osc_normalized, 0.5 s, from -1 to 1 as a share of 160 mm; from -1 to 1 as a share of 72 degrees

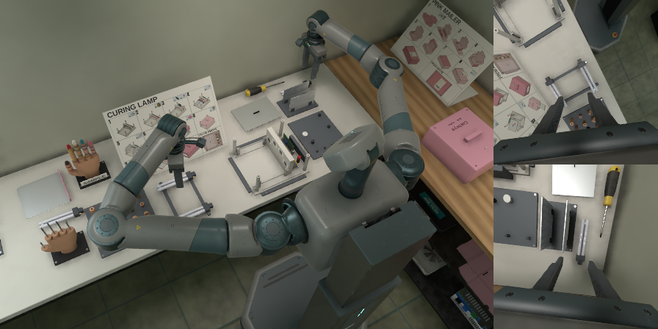R 760 -373 114, -1 -2 -100, 100 -3 -1, 62. L 459 359 188, 0 0 -100, -94 35 0, 60. Base. Camera -354 589 1464, 49 -30 -82, -47 -88 4

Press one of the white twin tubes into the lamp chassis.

[0.058, -0.044, -0.248, 0.000, 0.000, 0.000, 0.03, 0.000, 0.000, 0.000, 0.000, 0.000, 0.000, 0.07, 0.000, 0.000, 0.000]
